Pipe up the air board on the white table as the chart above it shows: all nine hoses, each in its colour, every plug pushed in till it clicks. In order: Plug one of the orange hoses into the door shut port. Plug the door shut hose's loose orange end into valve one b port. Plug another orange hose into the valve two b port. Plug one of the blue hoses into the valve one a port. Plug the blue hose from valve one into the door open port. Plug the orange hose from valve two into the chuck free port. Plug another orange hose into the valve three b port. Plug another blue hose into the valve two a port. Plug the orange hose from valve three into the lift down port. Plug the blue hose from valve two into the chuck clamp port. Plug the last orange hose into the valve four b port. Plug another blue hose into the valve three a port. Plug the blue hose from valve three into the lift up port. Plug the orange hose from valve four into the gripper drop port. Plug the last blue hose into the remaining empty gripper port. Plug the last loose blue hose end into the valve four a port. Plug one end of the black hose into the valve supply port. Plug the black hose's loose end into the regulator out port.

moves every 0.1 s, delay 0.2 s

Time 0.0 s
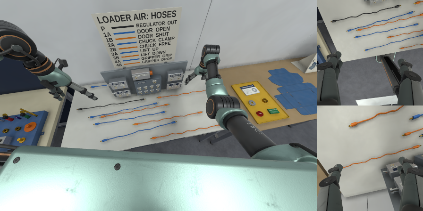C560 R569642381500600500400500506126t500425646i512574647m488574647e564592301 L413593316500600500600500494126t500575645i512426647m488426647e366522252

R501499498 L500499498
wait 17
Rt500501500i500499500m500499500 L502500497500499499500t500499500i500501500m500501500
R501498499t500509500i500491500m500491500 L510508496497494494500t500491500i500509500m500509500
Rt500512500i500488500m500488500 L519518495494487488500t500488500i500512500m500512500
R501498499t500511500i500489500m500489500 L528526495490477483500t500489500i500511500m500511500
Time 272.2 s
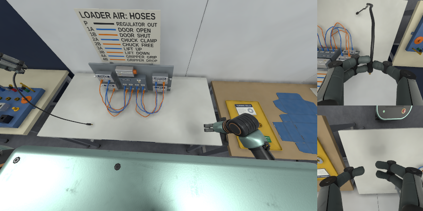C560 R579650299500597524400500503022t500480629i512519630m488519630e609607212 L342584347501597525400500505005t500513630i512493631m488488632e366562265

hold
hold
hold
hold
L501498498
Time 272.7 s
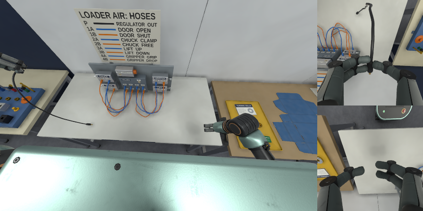C560 R579650298500597524400500503022t500480629i512519630m488519630e609607212 L342583347502597525400500506005t500513630i512493631m488488632e366562265

hold
hold
hold
L507499499500501500500
L515499500499503500500
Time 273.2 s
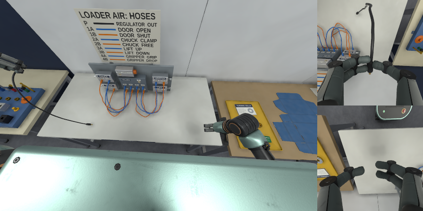C560 R579650298500597524400500503022t500480629i512519630m488519630e609607212 L342583347502597525400500505005t500513630i512493631m488488632e366562265

L527499503499509500500
L539499506498515500500
L550499505499519500500
L556499501500520500500
L558499495501521500500i500513492m500514492
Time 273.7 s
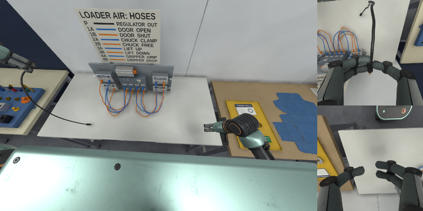C560 R579650299500597524400500503022t500480629i512519630m488519630e609607212 L355584349505597522402500521005t500513630i512493631m488488632e367564267

L558499491501520499500t500483488i500515490m500516490
L555504491501517499500t500481486i500516489m500517489
L551512493501513499500t500480486i500517489m500518489
L545525496500511499500
L541536496500513499500
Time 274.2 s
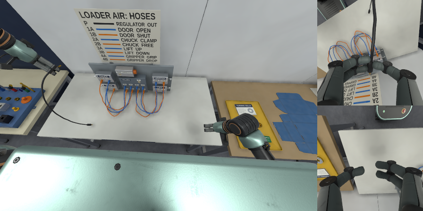C560 R579650299500597524400500503022t500480629i512519630m488519630e609607212 L383585347512597521414499551005t500513630i512493631m488488632e367568267

L538543496500514499500t500481487i500516490m500517490
L536544496500515499500t500484489i500513491m500515491
L536544496500515499500t500485490i500513492m500514492
L537545496500515500500
L537545497500514500500
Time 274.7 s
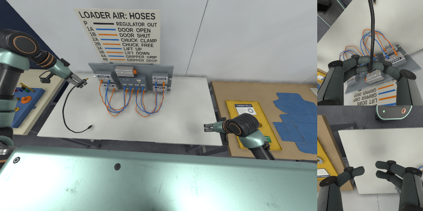C560 R579650298500597524400500503022t500480629i512519630m488519630e609607212 L404605345517597517429500570005t500513630i512493631m488488632e372580266

L536543498500513500500
L537541503
L539538510499499500500
L540533519498488499500t500484489m500515491
L540529527497479498500t500482487i500515490m500516490
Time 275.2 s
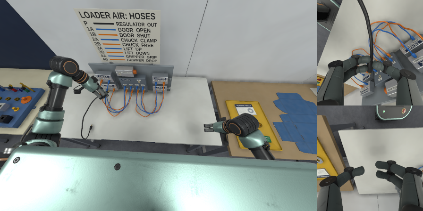C560 R579650298500597524400500503022t500480629i512519630m488519630e609607212 L423628345521597514444500583005t500513630i512493631m488488632e391605268

L539526531497475498500t500481486i500516489m500518489
L538526533497474498500t500480485i500517488
L537526533497473497500
L537526533498473497500
L537527533499473497500
